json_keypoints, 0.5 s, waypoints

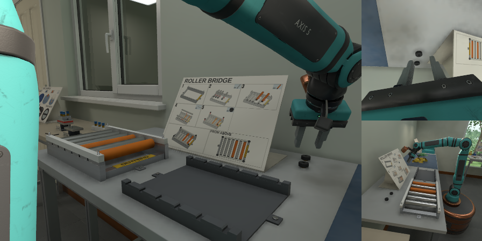R 679 -278 90, 50 11 -86, -19 98 1, 38. Camera 14 -207 248, 91 39 -16, 39 -92 -1
{"arm": {"points": [618.1, -290.7, 193.1, 684.4, -306.3, 90.0, 673.0, -249.0, 90.6]}}

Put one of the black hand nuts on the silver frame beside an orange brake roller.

{"arm": {"points": [670.1, -291.1, 160.1, 736.4, -311.0, 57.8, 728.5, -253.1, 58.1]}}
